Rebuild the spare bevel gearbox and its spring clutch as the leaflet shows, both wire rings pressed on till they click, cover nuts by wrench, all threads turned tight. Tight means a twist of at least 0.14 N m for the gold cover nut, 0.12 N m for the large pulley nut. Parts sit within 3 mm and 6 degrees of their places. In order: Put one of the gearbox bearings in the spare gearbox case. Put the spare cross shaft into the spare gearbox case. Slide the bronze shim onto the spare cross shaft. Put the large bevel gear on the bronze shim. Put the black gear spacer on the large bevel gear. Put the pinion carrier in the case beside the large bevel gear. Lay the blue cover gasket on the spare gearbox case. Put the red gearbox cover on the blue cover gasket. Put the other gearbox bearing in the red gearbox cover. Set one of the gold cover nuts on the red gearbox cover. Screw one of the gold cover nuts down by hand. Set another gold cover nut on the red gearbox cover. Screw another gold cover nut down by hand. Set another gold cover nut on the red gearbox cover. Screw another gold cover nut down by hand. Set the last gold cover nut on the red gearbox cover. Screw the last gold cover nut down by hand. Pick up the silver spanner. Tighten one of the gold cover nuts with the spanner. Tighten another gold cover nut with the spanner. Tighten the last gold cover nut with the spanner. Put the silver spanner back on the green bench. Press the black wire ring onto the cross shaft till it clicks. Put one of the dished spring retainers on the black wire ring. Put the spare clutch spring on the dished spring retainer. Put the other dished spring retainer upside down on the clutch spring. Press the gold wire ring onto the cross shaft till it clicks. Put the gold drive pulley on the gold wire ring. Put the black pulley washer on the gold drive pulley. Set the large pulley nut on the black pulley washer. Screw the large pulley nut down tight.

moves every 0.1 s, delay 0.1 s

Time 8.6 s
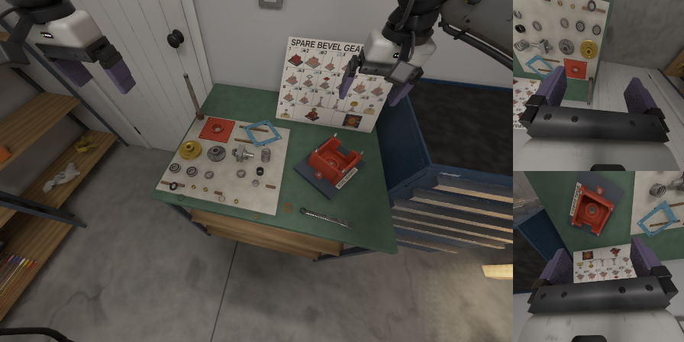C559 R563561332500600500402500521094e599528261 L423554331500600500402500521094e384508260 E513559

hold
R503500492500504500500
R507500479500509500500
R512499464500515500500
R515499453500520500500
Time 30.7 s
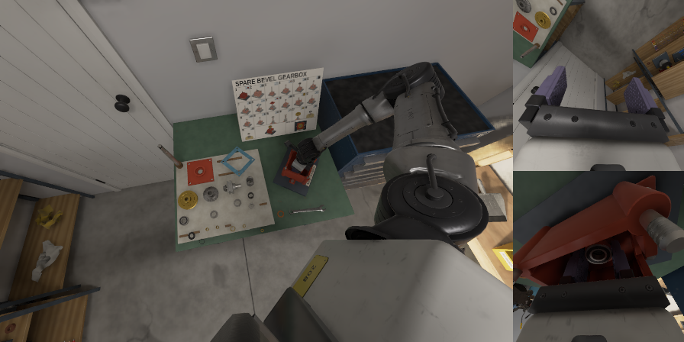C567 R550693334499600500563501578039e601584345 L374551218500600500433500425094e416505149 E453568

R500500500500500500511
hold
hold
hold
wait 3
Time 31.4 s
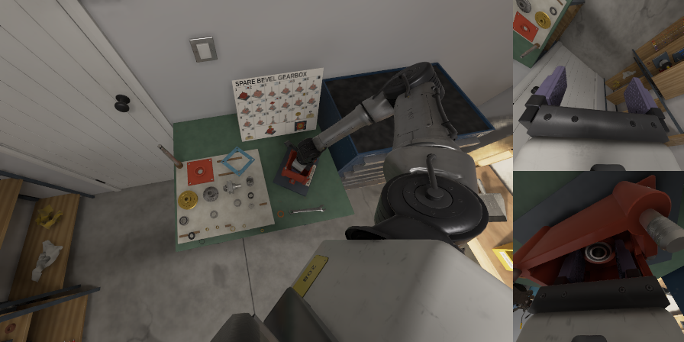C567 R550693334499600500563501578050e601584345 L374551218500600500433500425094e416505149 E453568

hold
R500486500
R500472500
R500460501
R498457500
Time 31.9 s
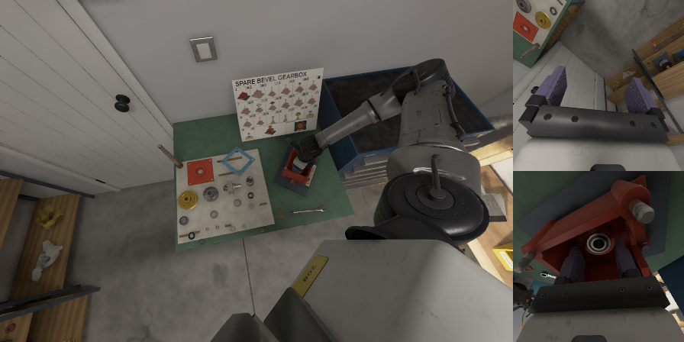C567 R550683334499600500563501578050e607579342 L374551218500600500433500425094e416505149 E453568

R487458501501499501500
R474463501501497502482
R459472502501495502500
R449479502501494502500e467502519
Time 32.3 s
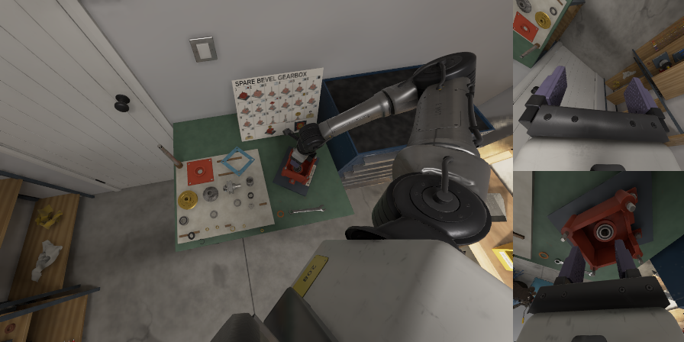C567 R540668335497600501560501580050e609575342 L374551218500600500433500425094e416505149 E453568

R443483503502493503500
R443483504502493503500
R444484502502493503500
R444483502502493504500
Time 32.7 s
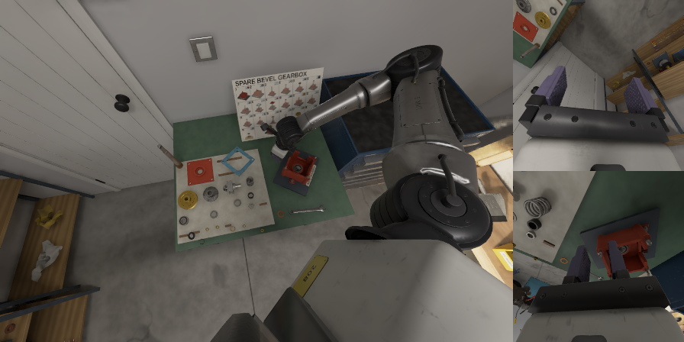C567 R517660335492600503552501585032e591576350 L374550218500600500433500425094e416505149 E453568

R444484502502493504500
R444484503502493503500
R443485503502493503500e453496509
R443485502502493504500e452495506
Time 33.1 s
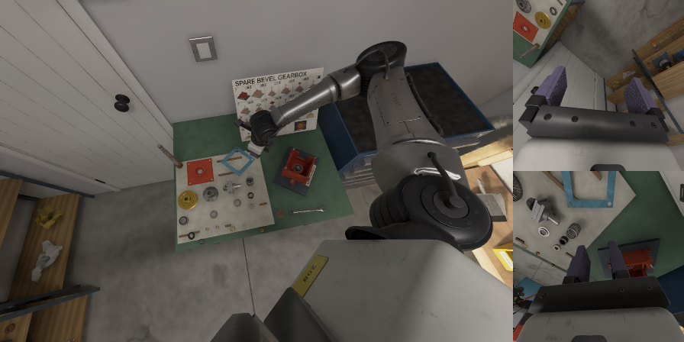C567 R493654336487599505543501590032e572576354 L374550218500600500433500425094e416505149 E453568

R443486502502493504500
R444487502502493504500
R444488502501493504500
R443489502501493504500
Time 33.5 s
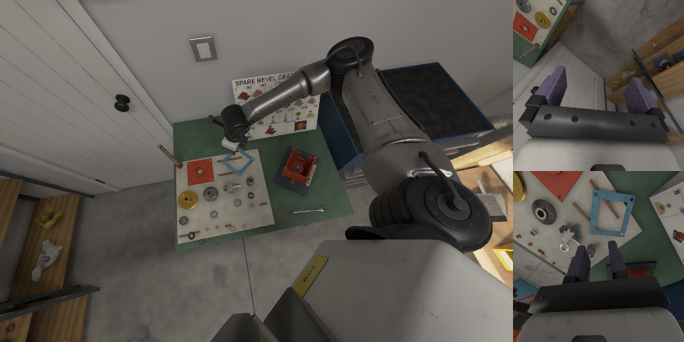C567 R470648337481598505533501594032e553576354 L374550218500600500433500425094e416505149 E453568

R443490503502493504500
R442490502502493504500e454497491
R443491502501493504500
R442491502501493504500
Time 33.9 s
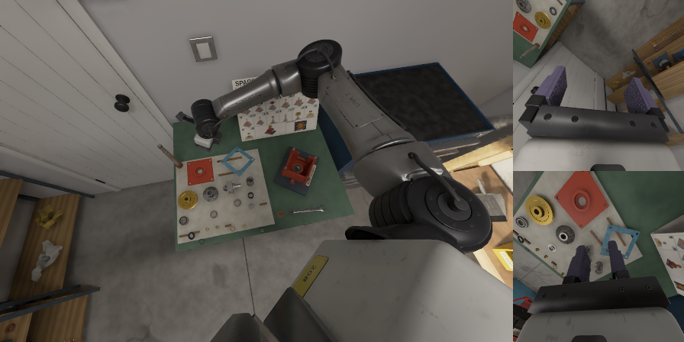C567 R445644337476597505523501597032e533575350 L374550218500600500433500425094e416505149 E453568

R442492502501493504500
R442493502502493504500
R443493502502493504500
R444493502501493504500
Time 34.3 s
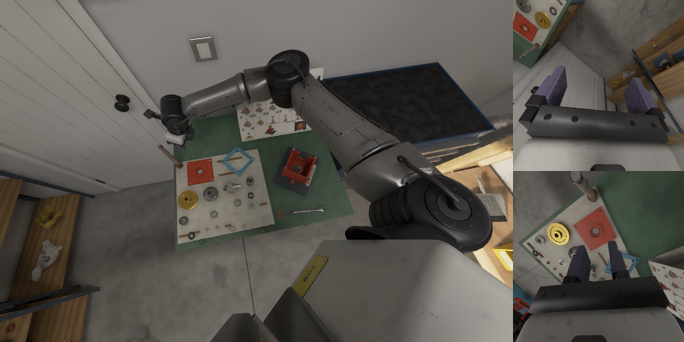C567 R421641338471596503513501599032e514577341 L374550218500600500433500425094e416505149 E453568

R448495502501494504500
R456500502501495504500
R472509502
R488515502501499501500
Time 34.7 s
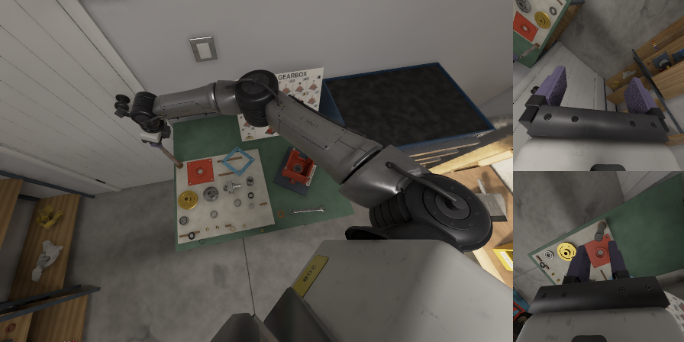C567 R403641338466594501506501600032e498581329 L374550218500600500433500425094e416505149 E453568

R498513502
hold
R500501501
hold
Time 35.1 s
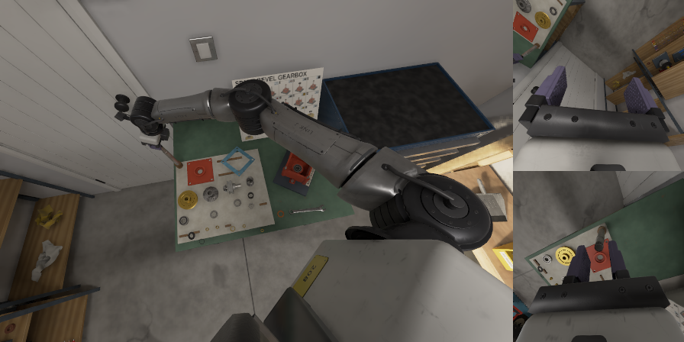C567 R402644338466594502506500600032e497583327 L374550218500600500433500425094e416505149 E453568

hold
R500500500
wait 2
R499510500
R498521500
R499525499
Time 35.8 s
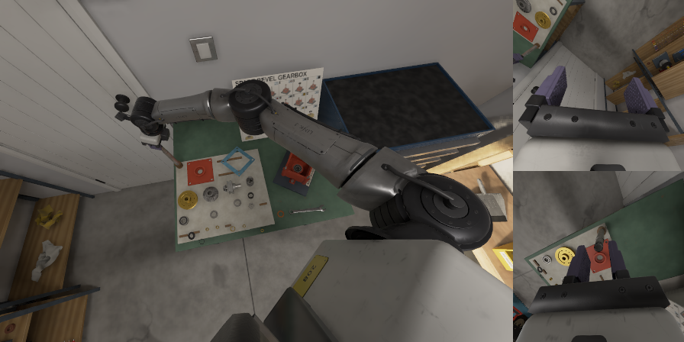C567 R402647339466594502506500600032e496585326 L374550218500600500433500425094e416505149 E453568

R499521500
R499517500
R500514500
R500508500
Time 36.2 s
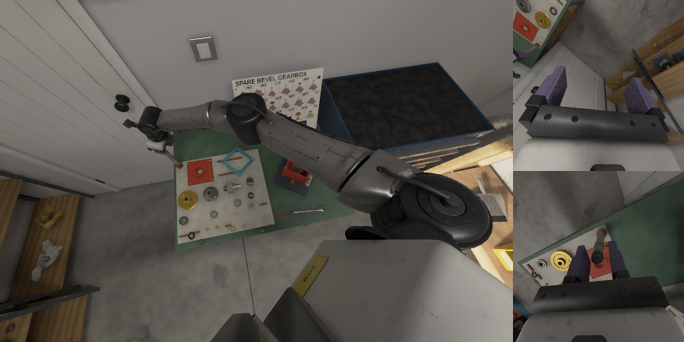C567 R402655338466594502506500600032e494590322 L374550218500600500433500425094e416505149 E453568

hold
hold
R500500500500500500477
hold
R500500500
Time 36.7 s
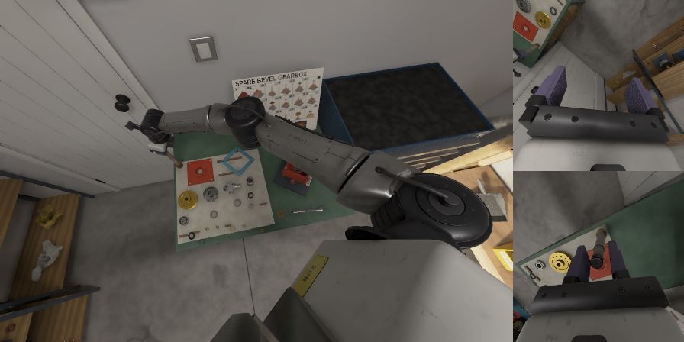C567 R402656338466594502506500600032e494590322 L374550218500600500433500425094e416505149 E453568

hold
hold
hold
hold
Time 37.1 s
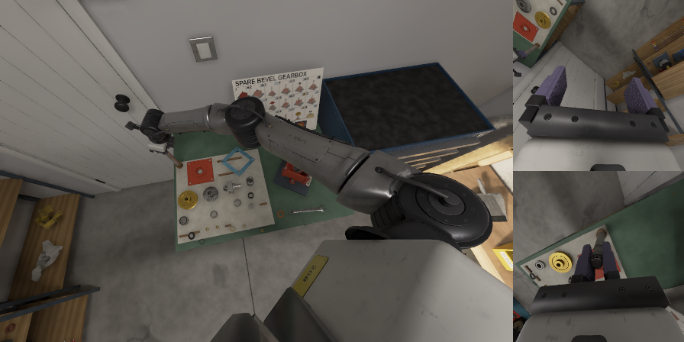C567 R402656338466594502506500600015e494590322 L374550218500600500433500425094e416505149 E453568

hold
R500487500
R500473500
R499459501
R499452501
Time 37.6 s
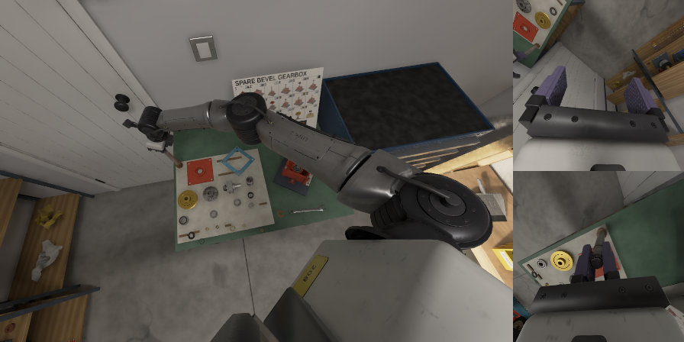C567 R402650338466594502506500600015e496585326 L374550218500600500433500425094e416505149 E453568

R499447500
R500445501
R500444501
R499444500
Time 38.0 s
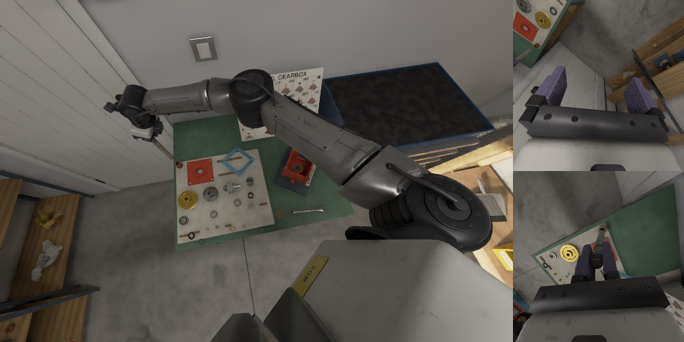C567 R402628338466594502506500600015e498573330 L374550218500600500433500425094e416505149 E453568

R499445500
R499448500
R499457501
R499469500
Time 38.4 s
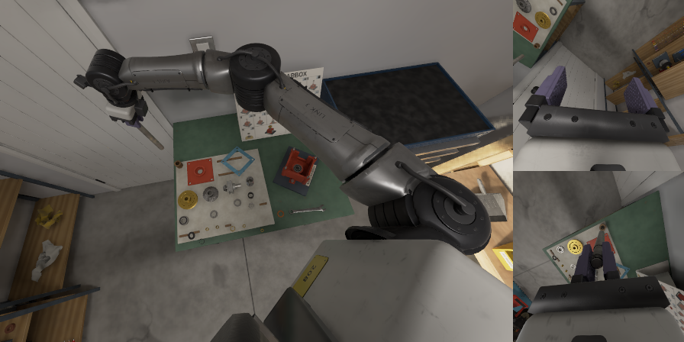C567 R402606338466594502506500600015e498562331 L374550218500600500433500425094e416505149 E453568

R500484500
hold
hold
hold
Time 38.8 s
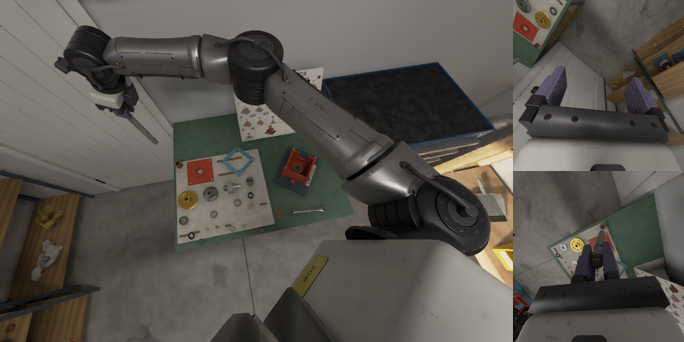C567 R402601338466594502506500600015e499560331 L374550218500600500433500425094e416505149 E453568

hold
B499500498
B499500489
B500500472
B501500454
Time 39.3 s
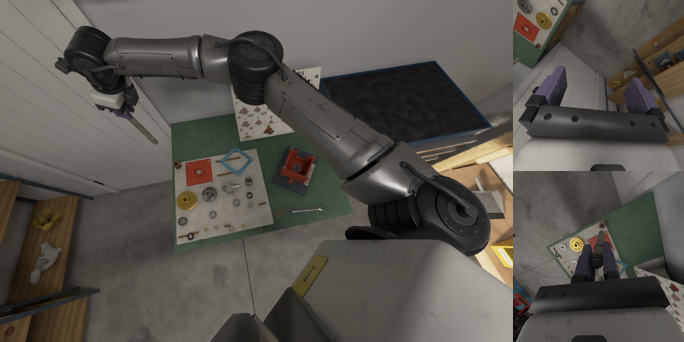C567 R404601341466594503508500600015e501560332 L374550222500600500432500427094e415505151 E453568

R501498502 B500500443
B500500442
B500500451
B500500468
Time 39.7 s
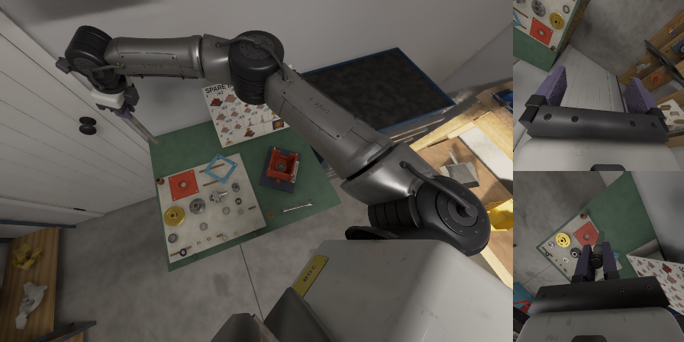C568 R408601345466594504512500599015e504560331 L372551227500600500429500430094e410505155 E453568

B500500487
hold
hold
hold
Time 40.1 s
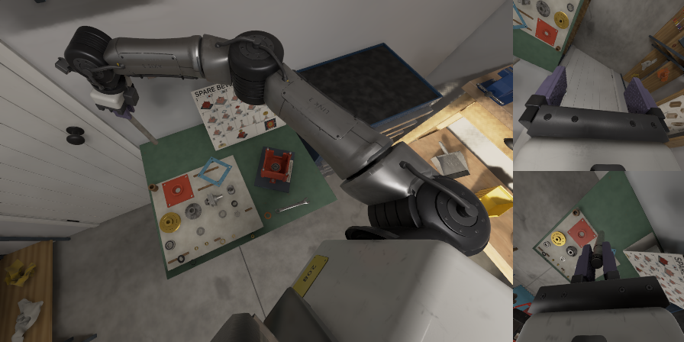C568 R404600339466594502507500600015e501559330 L374549220500600500432500426094e416504149 E453568

hold
R511500499500493500500
R523501498500485500500
R536502499500477500500
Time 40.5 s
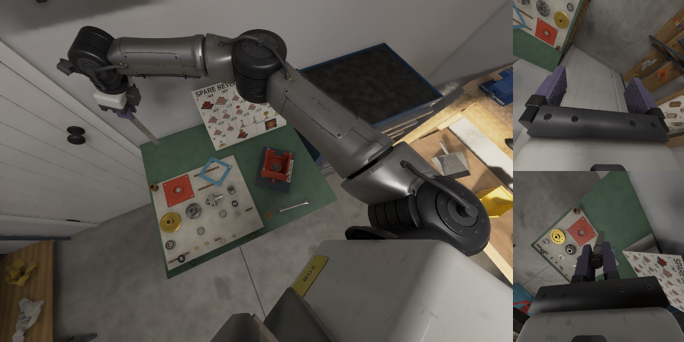C568 R409600339466594499498500600015e506559334 L374549220500600500432500427094e416504149 E453568

R541503498500472500500
R545504498500470500500
R547505498499469500500
R548505498499469500500
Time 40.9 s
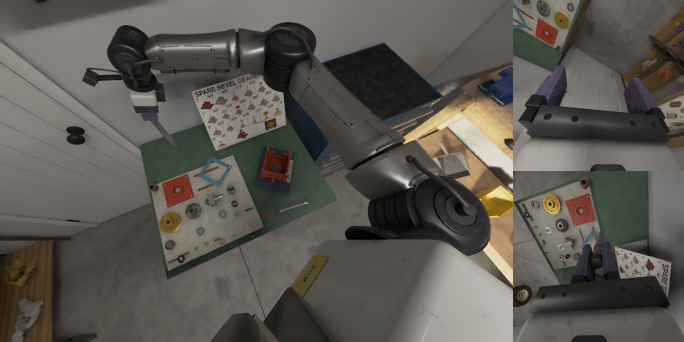C568 R427602338469594486457500590015e522563344 L374550220500600500432500427094e416504149 E453568

R547506498500469500500
R547507498500469500500
R548508498500469500500
R549508498500469500500
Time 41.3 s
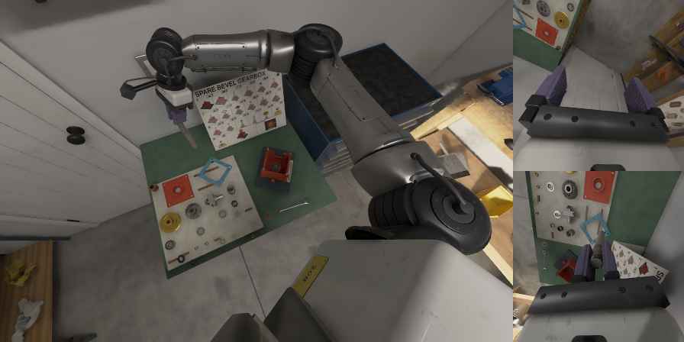C568 R446605336478594474423500564015e538566350 L374549220500600500432500427094e416504149 E453568

R548509498500469500500
R547510498499469500500
R548511498499468500500
R549512499500468500500e533502504
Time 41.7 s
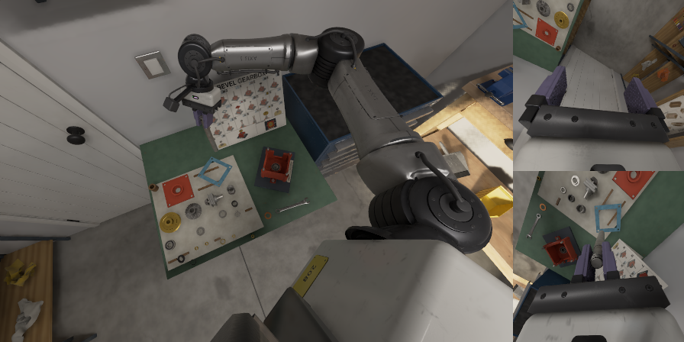C568 R466610335491594467403500524015e552570353 L374550220500600500432500427094e416504149 E453568

R548512499500469500500
R548512499500469499500
R548513499500469499500
R549515500500469500500
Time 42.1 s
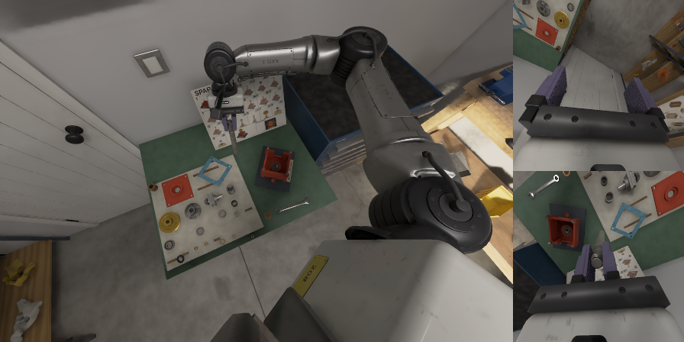C568 R483615330507594467402500479015e561570349 L372549215500600500432500426094e414504145 E453568

R549516500499469500500
R548516500500469499500
R548516500500469499500e531502495
R548517501500469499500e532500494
